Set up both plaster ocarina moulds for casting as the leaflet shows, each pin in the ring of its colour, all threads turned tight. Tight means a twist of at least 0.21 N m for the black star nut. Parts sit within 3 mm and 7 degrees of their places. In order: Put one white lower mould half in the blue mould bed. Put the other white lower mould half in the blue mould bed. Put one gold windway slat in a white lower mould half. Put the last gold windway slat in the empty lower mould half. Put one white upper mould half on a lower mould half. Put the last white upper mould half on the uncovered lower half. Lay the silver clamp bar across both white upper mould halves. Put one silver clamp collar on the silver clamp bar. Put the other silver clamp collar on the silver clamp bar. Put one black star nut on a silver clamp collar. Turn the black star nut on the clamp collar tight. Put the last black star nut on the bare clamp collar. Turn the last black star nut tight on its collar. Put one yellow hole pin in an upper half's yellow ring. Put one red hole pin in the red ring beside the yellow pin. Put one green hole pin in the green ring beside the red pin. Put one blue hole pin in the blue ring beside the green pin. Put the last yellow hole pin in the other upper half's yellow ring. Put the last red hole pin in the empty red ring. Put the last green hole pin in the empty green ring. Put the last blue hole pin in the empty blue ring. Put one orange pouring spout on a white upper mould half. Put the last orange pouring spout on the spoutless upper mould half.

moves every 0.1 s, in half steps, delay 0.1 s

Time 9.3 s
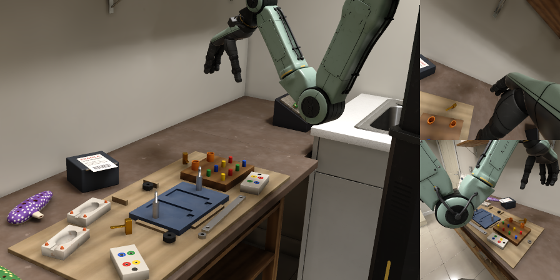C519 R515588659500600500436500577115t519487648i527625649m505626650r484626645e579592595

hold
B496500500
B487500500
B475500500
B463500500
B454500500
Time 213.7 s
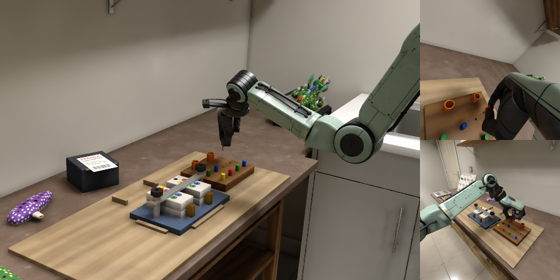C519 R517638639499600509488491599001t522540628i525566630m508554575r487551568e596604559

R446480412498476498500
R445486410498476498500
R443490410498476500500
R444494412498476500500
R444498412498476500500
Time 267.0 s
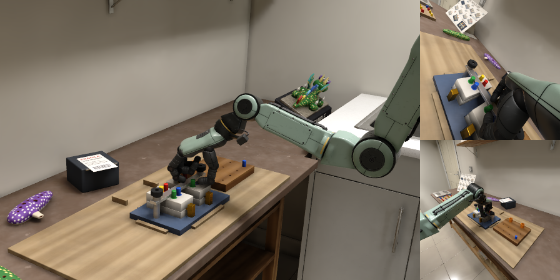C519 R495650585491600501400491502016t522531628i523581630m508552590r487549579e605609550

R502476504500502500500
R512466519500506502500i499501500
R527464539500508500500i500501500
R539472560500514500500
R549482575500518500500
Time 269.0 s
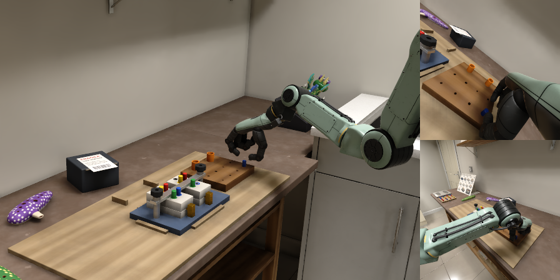C519 R535653646491600504414490550017t522531628i523581631m508552590r487549579e615609561

hold
hold
R498510500500500498500t500503501i500496500
R500520500t500504501i500495500
R500524500t500504500
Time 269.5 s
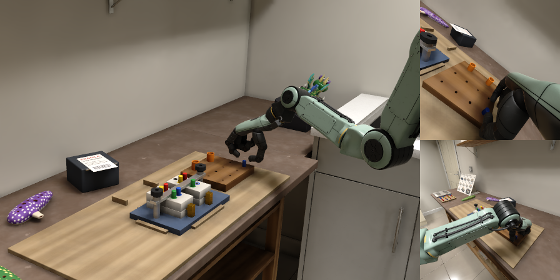C519 R535655646492600505414491550015t522532629i523580631m508552590r487549579e615609561

R500520500t500503500i501495500
R500512500i501495500
Rt500502500i501495500
Rt500503500i500495500
Rt500503500i500495500
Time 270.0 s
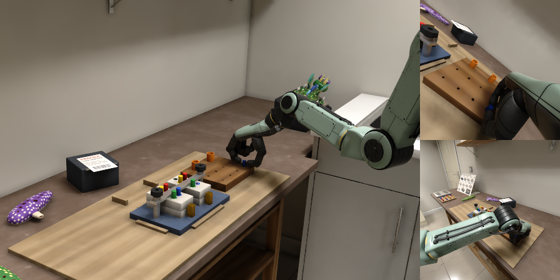C519 R535658646492600505414491550006t522537629i524572631m508552590r487549579e615609561

Rt500503500i500495500
Rt500503500i501495500
Rt500500499i500499499
Rt501502498i501497498m500500499r500500499
Rt501506497i501495497m500500496r500500496
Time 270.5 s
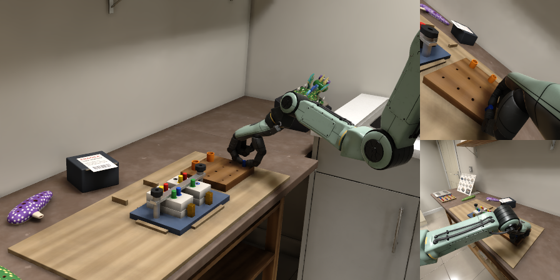C519 R535658646492600505414491550002t522539629i525568631m508552590r487549579e615609561

Rt501508496i501493496
Rm500500496r500500496
Rt500508497i501492497m500500496r500500497
Rm500500496r500500497
Rm500500496r500501497
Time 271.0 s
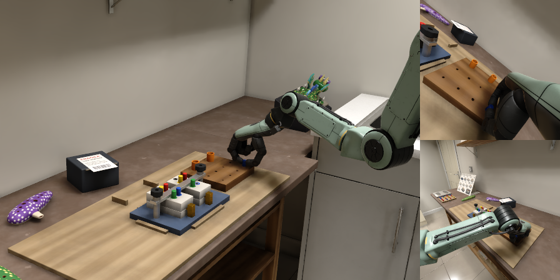C519 R535658646492600505414491550000t522540628i525566630m508552584r487549574e615609561

R500496500t501508497m500500496r500501497
R500476500
R498454496m500500496r500501497
R486442479500496500500
R473442457500490500500
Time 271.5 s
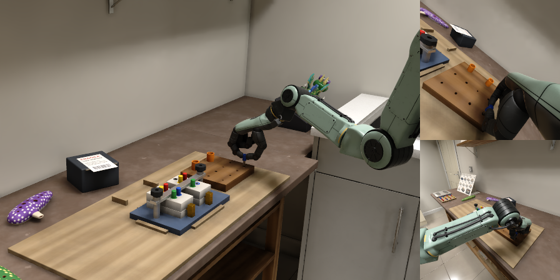C519 R535651645492600505413491549000t522540628i525566631m508552578r487550569e615609561

R459448436500484500500m500502499r500501498
R449454423500480498500
R442460418498478498500
R442466416498478500500
R442472414498478500500
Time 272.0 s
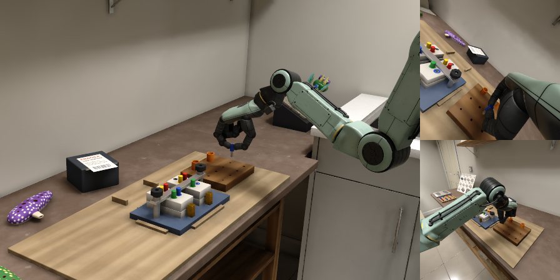C519 R522638626492600504406491534001t522540628i525566631m508554576r487551567e612609558

R442476412498476500500
R439482410498476500500
R439490410498476500500
R440506412498478500500
R444522418498478500500
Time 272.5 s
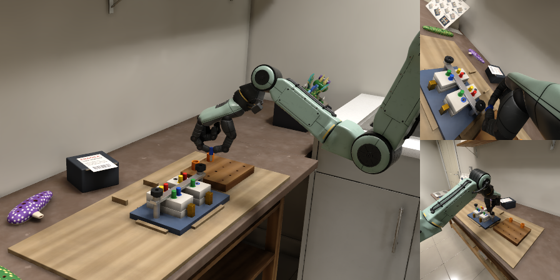C519 R505633601492600502401492513001t522540628i525566631m508554576r487551567e607609555

R461538442498484502500
R478548468498492502500
R492540487
R500524496
R500514500
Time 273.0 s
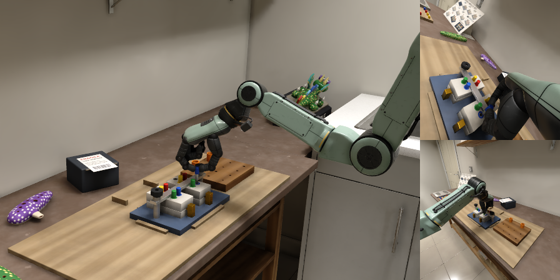C519 R498643590492600501400492503001t522540628i525566631m508554576r487551567e605609552

R500510500
R500508500
R500508500
R500506502500498500500
hold
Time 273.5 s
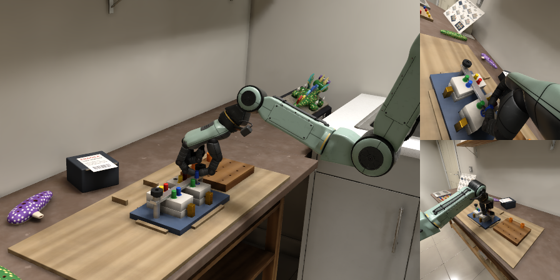C519 R498646590492600500400492503001t522540628i525566631m508554576r487551567e606609551

hold
hold
R500508500
R502516500
R502518500
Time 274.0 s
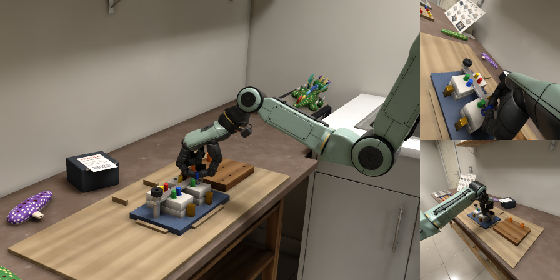C519 R498647590492600500400492502001t522540628i525566631m508554576r487551567e605609551

R500516500
R500512500
hold
R500502500
hold
Rt502506498i501494497
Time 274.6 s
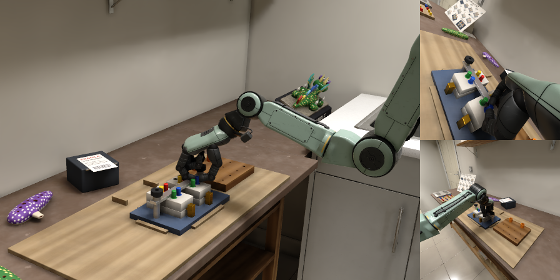C519 R498650590491600500400491502001t522540628i525566631m508554576r487551567e606609551

Rt500502499i500498499
Rt500499500i500501500
hold
Ri500501500
Rt500500499i500502500
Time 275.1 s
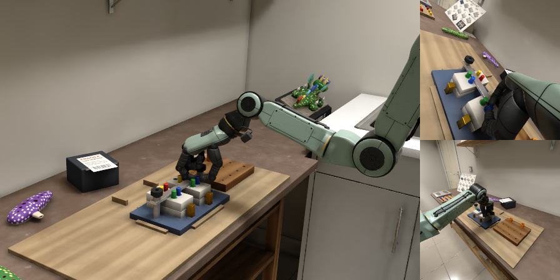C519 R498650590491600500400491502003t522538629i525567630m508554576r487551567e606609551

Rt500497499i499504500
Rt500493500i498510501m500499504r500499504
Rt500490501i498516500m500499507r500498506
Rt500490501i497521500m500500507r500499506
Rt500491501i497525500m500500507r500499507
